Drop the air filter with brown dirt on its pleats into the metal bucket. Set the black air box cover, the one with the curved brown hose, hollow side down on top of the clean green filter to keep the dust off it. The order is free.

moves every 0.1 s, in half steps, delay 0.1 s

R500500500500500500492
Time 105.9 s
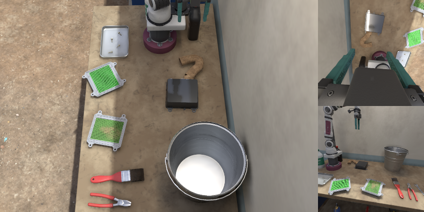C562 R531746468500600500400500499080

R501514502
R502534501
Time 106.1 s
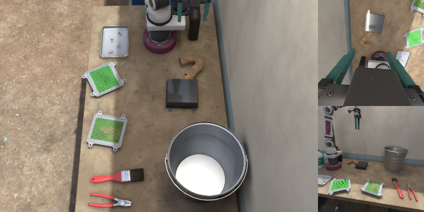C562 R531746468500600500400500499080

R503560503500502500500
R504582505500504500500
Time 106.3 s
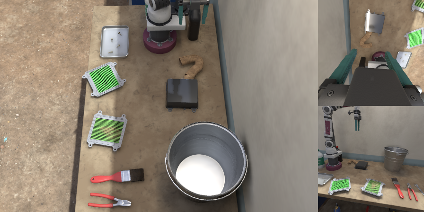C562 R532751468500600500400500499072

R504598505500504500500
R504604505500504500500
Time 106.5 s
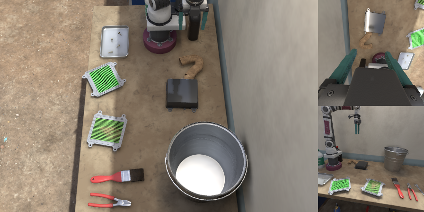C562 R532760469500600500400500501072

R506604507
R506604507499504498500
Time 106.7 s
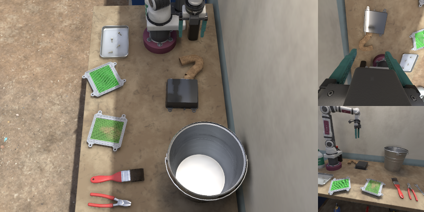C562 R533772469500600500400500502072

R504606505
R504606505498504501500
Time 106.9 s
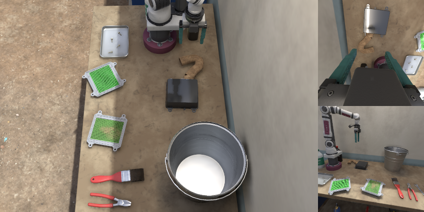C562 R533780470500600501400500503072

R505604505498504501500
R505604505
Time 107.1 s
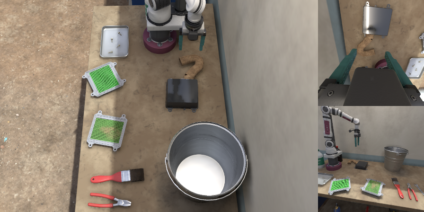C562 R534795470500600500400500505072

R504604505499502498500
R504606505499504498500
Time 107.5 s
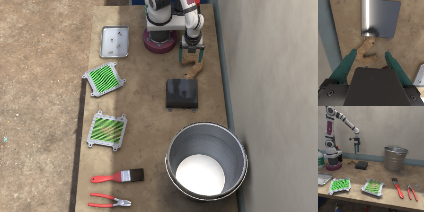C562 R534815472500600501400500507072

R505596505498502501500
R503582503
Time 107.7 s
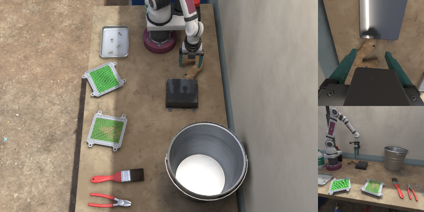C562 R535829472500600501400500508072

R502560501499502498500
R502538499
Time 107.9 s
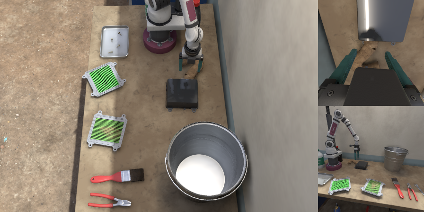C562 R535837473500600501400500509072

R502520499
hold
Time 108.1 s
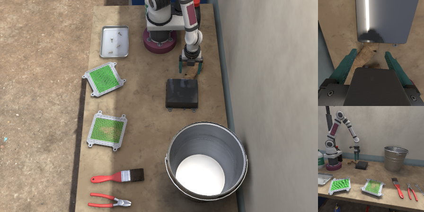C562 R536840473500600501400500510072

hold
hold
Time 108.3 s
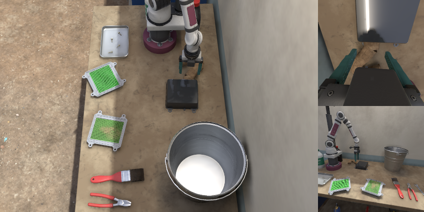C562 R536841473500600501400500510072

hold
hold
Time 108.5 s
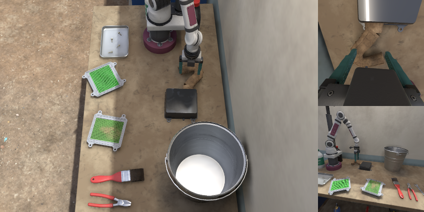C562 R536841473500600500400500510072

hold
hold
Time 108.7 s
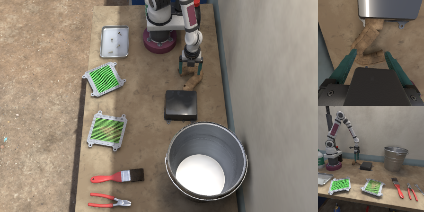C562 R536841473500600500400500510072

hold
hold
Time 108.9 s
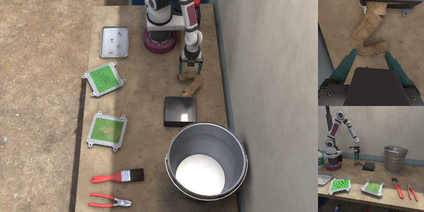C562 R536841473500600500400500510072

R496494472
R492490442
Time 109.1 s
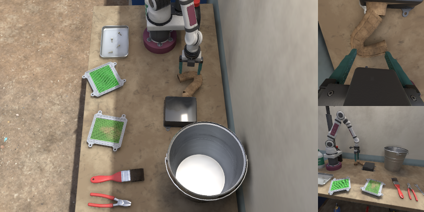C562 R536841472500600501400500509072

R488494416498502501500
R488500406
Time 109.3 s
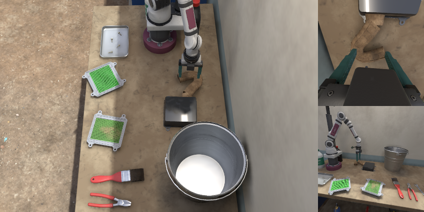C562 R535839465501600501400500510072

R488504416
R491506438
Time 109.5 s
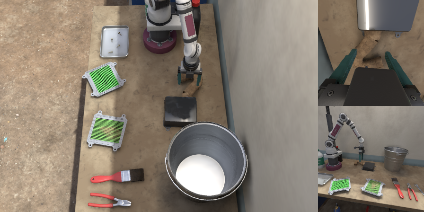C562 R533839455500600501401500510072

R495506466
R499502488
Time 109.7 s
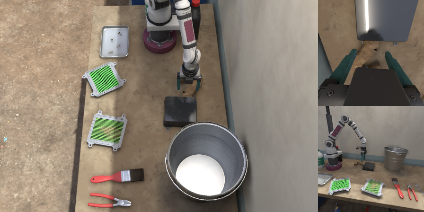C562 R533840449500600500401500510072

hold
hold
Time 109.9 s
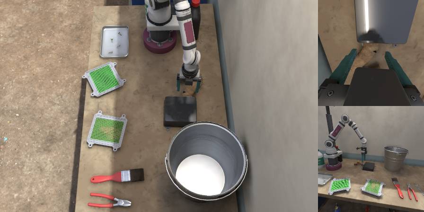C562 R532840449500600500401500510072

R502524499
R501546498
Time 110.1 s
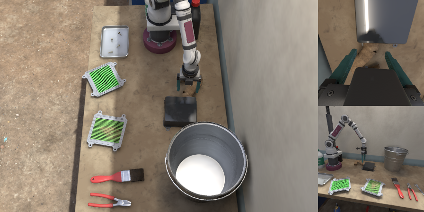C562 R532840449500600500401500510072

R501552498
R501548498
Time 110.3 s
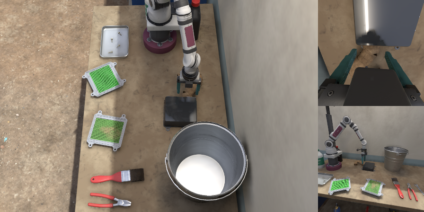C562 R533846449500600500401500510072

R501544498
R499536498
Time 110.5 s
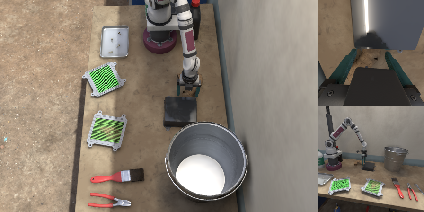C562 R533850448500600500401500510072

R500520500
R500508500
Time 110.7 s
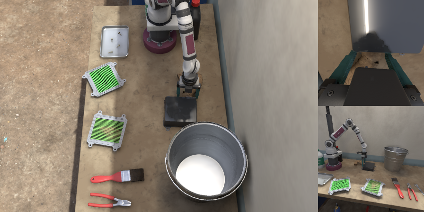C562 R533855448500600500401500510072

hold
R500500500500498500460
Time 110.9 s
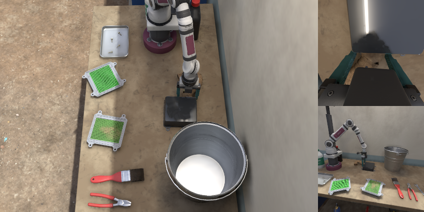C562 R533855448500600500401500510072

R500498500500498500460
R500498500500500500460
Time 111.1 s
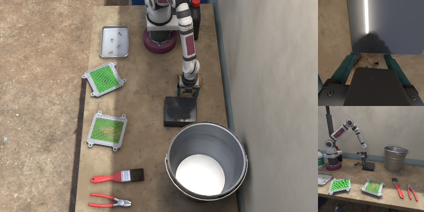C562 R533856448500600500400500509061

R500500500500502500460
R500500500500500500490
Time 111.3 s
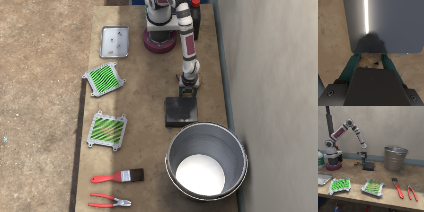C562 R533855448500600500400500510050

R500500500500500500490
R500500500500500500490
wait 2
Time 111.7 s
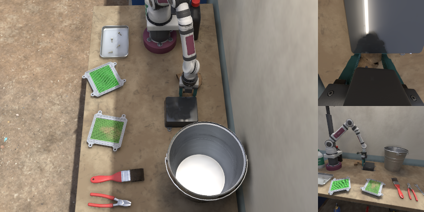C562 R533855448500600500400500510050

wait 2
R487482499
R471462500500502500500
R456444500500512500500
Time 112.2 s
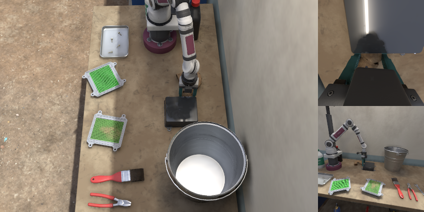C562 R532854448500600500400500510050

R444436501501522502500
R433438507501530502500
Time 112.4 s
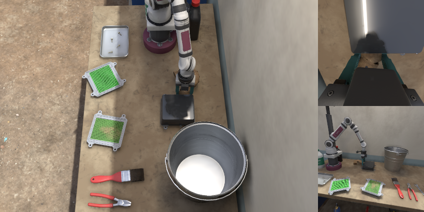C562 R528849448501600500401501513050

R425448513501536502500
R420458517501538502500
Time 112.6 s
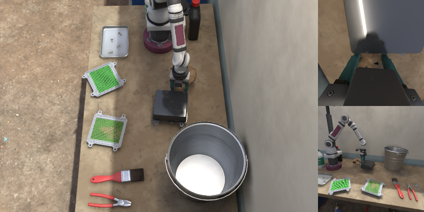C562 R523843449501600500402501521050

R416466518501538504500
R415472522501540504500
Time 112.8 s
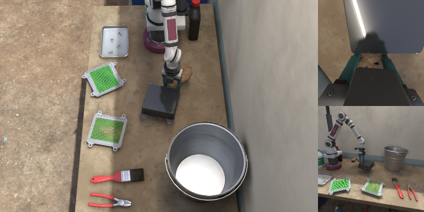C562 R512837451501600500407501537050

R413476523501538502500
R413478523501538502500
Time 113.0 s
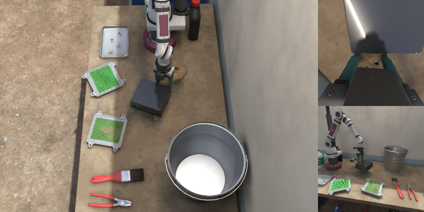C562 R504834453501600500413501550050

R413480523501538504500
R411486523501540504500
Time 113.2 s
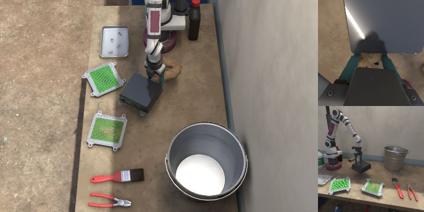C562 R495832455501600500421501561050

R409494524501540504500
R409502524501538504500
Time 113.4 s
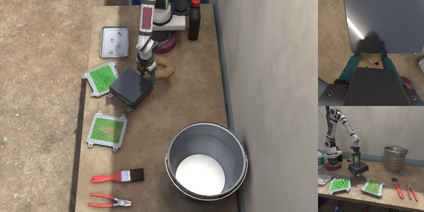C562 R485831458501600500431501572050

R411506523501538504500
R417508522501536504500
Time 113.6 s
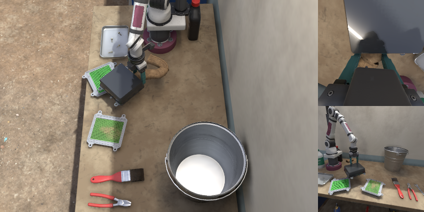C562 R478831460501600500439501579050

R427508521501532504500
R446506515499524502500
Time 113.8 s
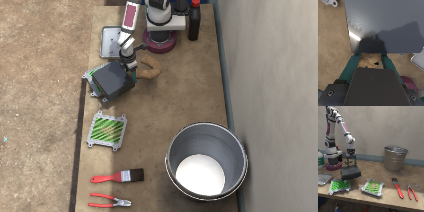C562 R467832463501600500453500588050

R465502508499514502500
R482500503501506502500
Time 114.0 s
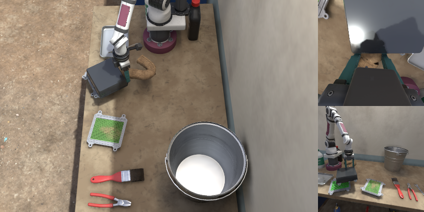C562 R461832464501600500461500592050

R494500502
hold
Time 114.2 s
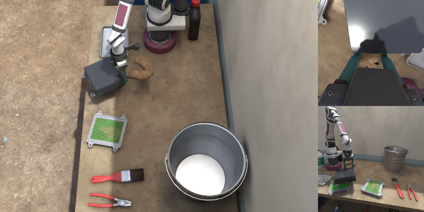C562 R459833465500600500464500593050

R500500500501500502500
R500498500
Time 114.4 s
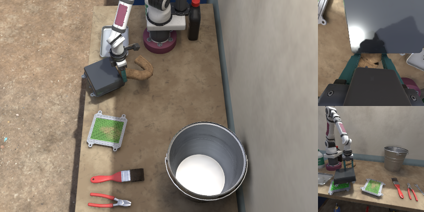C562 R459833465500600500464500593050

hold
R499502502
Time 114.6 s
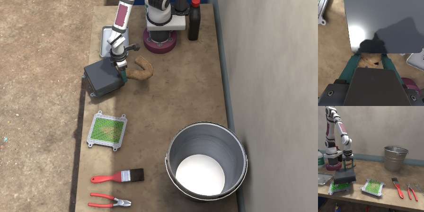C562 R459833465500600500464500593050

R494516516
R488532532
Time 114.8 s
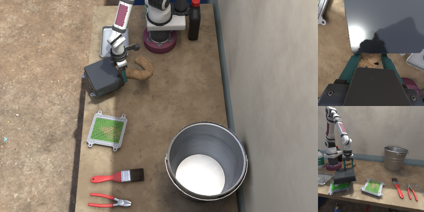C562 R459833465500600500464500593050

R485544544
R484548546
